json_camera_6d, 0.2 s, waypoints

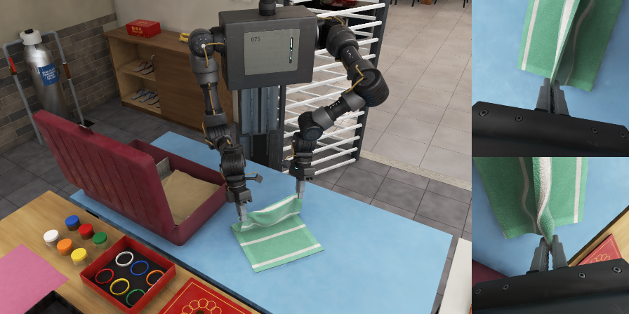R 25 220 1369, 17 94 31, 47 20 -86, 8. L 242 145 1429, -4 97 23, -36 -23 90, 3. Base. Camera 1104, -3 -81 -58
{"right": {"position": [0.025, 0.220, 1.369], "rotation": [0.869, -0.287, 0.403, 0.466, 0.201, -0.862], "gripper": 0.008}, "left": {"position": [0.242, 0.145, 1.429], "rotation": [-0.930, 0.045, -0.365, -0.365, -0.234, 0.901], "gripper": 0.003}, "base": [0.000, 0.000, 0.000]}

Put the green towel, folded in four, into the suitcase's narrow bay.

{"right": {"position": [0.033, 0.240, 1.365], "rotation": [0.869, -0.288, 0.403, 0.471, 0.227, -0.853], "gripper": 0.008}, "left": {"position": [0.251, 0.168, 1.424], "rotation": [-0.943, 0.066, -0.328, -0.333, -0.260, 0.906], "gripper": 0.000}, "base": [0.000, 0.000, 0.000]}
